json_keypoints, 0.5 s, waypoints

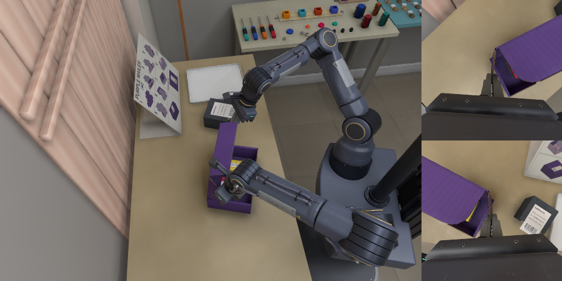R 536 -138 995, 34 15 -93, 53 -85 5, 2. L 535 152 994, 34 -15 -93, -52 -85 -5, 2. Base. Camera 444 579 1928, 14 -55 -82, -98 -18 -5
{"right": {"points": [495.2, -156.5, 1106.1, 530.5, -128.7, 994.3, 542.1, -147.3, 995.5]}, "left": {"points": [493.6, 170.1, 1105.0, 529.0, 142.5, 993.1, 540.5, 161.2, 994.3]}, "base": [0.0, 0.0, 0.000]}

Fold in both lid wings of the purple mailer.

{"right": {"points": [473.4, -112.1, 1100.0, 523.1, -100.1, 991.0, 524.3, -120.0, 991.2]}, "left": {"points": [471.7, 127.6, 1099.8, 521.6, 115.2, 990.9, 522.7, 135.2, 991.0]}, "base": [0.0, -0.2, 0.000]}
